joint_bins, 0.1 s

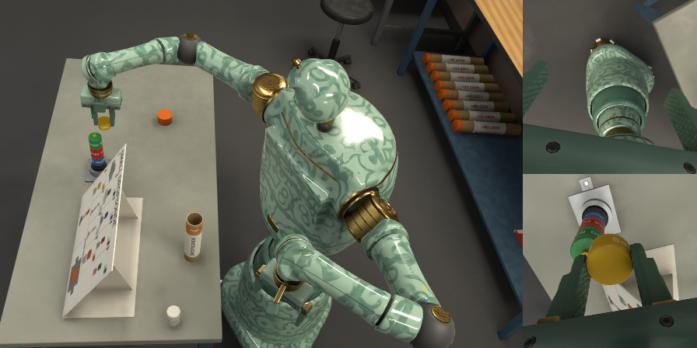R joints 87 73 -75 82 125 -115 -15, 478 -513 231, 1 1 -100, -88 47 0, 38. L joints 137 69 -112 133 -107 113 -135, 344 287 327, 0 0 -100, 36 -93 0, 110. Torso joints 318. Base. Camera 785 649 1409, -42 -50 -76, -85 50 15

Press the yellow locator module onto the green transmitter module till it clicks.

129 119 129 117 126 127 126 66 128 128 128 128 128 128 128 255 128 128 128 128
